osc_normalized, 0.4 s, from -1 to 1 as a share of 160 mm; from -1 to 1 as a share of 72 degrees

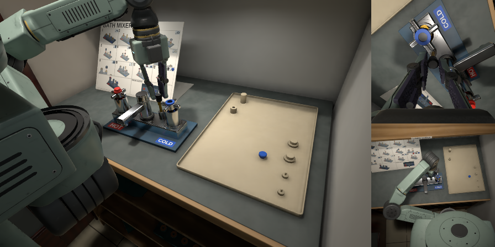R 542 116 139, 0 0 -100, -90 43 0, 20. Base. Camera 190 -288 403, 61 53 -59, 61 -79 -9

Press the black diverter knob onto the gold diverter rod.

[0.000, 0.001, -0.038, 0.000, 0.000, 0.000, 0.80, 0.000, 0.000, 0.000]
